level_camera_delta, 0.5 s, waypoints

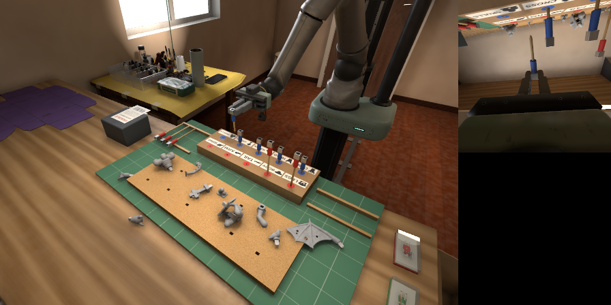R 17 343 653, -64 2 -77, 77 -5 -64, 13. Base. Camera 491, 0 61 79, 100 0 0

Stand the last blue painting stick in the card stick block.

R469526517495497512487 B500500500
